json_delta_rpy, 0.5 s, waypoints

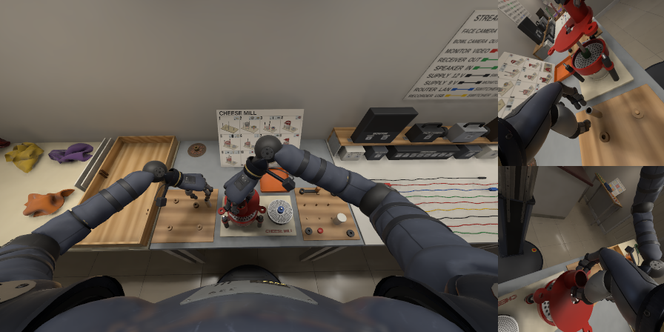R 351 27 1090, 3 2 -100, -63 78 0, 31, tips 15 23 125, 24 70 125, 6 70 126, -10 43 56, -22 42 51. L 442 203 962, 0 0 -100, -18 98 0, 29, tips 15 -24 124, 24 -69 125, 7 -69 125, -10 -40 66, -21 -39 60. Base. Head 0 54. Camera 124 2 1625, 58 0 -81, 0 -100 0

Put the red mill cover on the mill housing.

{"right": {"position": {"x": -0.1, "y": -2.1, "z": -45.8}, "rotation": {"roll": 3.1, "pitch": -3.5, "yaw": 0.0}, "grip": 0.18, "thumb": {"thumb_x": 1.0, "thumb_y": 21.0, "thumb_z": -6.0}, "index": {"index_x": -1.0, "index_y": -10.3, "index_z": -2.9}, "middle": {"middle_x": -0.2, "middle_y": -10.9, "middle_z": -3.9}, "ring": {"ring_x": -0.3, "ring_y": -0.4, "ring_z": 0.0}, "little": {"little_x": 0.5, "little_y": -0.5, "little_z": 0.4}}, "left": {"position": {"x": -0.3, "y": -1.4, "z": 0.2}, "thumb": {"thumb_x": 0.1, "thumb_y": 0.2, "thumb_z": 0.0}, "index": {"index_x": 0.1, "index_y": -0.2, "index_z": 0.0}, "middle": {"middle_x": 0.0, "middle_y": -0.2, "middle_z": 0.1}, "ring": {"ring_x": -0.1, "ring_y": -0.1, "ring_z": 0.7}, "little": {"little_x": 0.6, "little_y": -0.1, "little_z": -0.5}}}
